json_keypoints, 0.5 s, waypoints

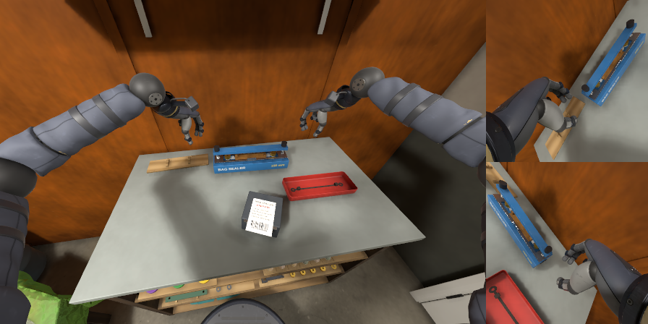R 668 -258 210, 0 0 -100, 86 52 0, 38, tips 15 21 124, 24 73 126, 7 74 125, -10 40 66, -21 39 60. L 620 174 212, 0 0 -100, -95 32 0, 38, tips 15 -20 125, 24 -73 125, 6 -73 125, -10 -40 66, -21 -39 60. Base. Head 0 43. Camera 133 0 543, 73 0 -68, 0 -100 0
{"right": {"points": [667.8, -257.9, 329.8, 643.4, -272.8, 209.8, 692.8, -243.0, 209.9], "thumb": [15.3, 20.8, 124.5], "index": [23.7, 73.2, 125.6], "middle": [6.7, 73.6, 125.1], "ring": [-9.8, 40.5, 65.8], "little": [-21.1, 39.4, 59.7]}, "left": {"points": [619.8, 174.1, 332.1, 593.1, 183.6, 212.0, 647.6, 164.9, 212.2], "thumb": [15.0, -20.3, 124.7], "index": [23.9, -73.0, 125.5], "middle": [6.2, -73.0, 125.5], "ring": [-9.7, -40.0, 65.7], "little": [-21.4, -39.0, 59.7]}, "base": [0.0, 0.0, 0.000], "head": [-0.001, 0.751]}

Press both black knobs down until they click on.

{"right": {"points": [667.7, -258.0, 331.1, 643.3, -272.9, 211.1, 692.2, -243.4, 211.1], "thumb": [15.5, 21.3, 124.5], "index": [23.6, 72.3, 125.6], "middle": [6.7, 73.7, 125.0], "little": [-21.8, 39.2, 59.1]}, "left": {"points": [619.6, 174.5, 332.4, 592.9, 183.7, 212.2, 647.5, 165.0, 212.5], "thumb": [15.1, -21.1, 124.8], "index": [23.9, -72.5, 125.4], "middle": [6.1, -72.8, 125.4], "ring": [-9.7, -40.0, 65.2], "little": [-21.1, -39.0, 59.2]}, "head": [0.001, 0.751]}
